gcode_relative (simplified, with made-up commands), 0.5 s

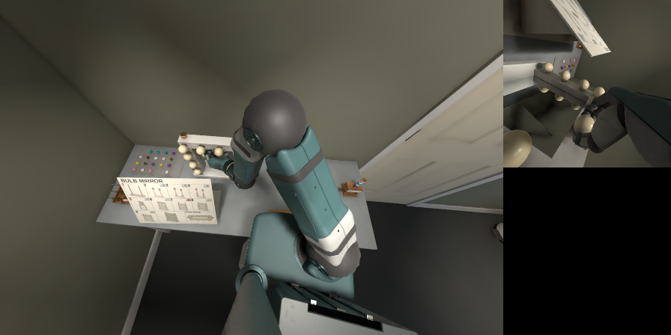R 379 422 304, 88 26 -39, -30 95 -3, 29, tips 16 25 124, 22 69 125, 3 69 125. Base. Head 12 62. Camera 0 187 948, 46 10 -88, 22 -98 0

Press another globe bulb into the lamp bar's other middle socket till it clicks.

G91 G1 X-10.4 Y-2.2 Z-0.2 A0.0 B0.1 C0.3 S13.7
M100 (base) 0.4 0.0 -0.1
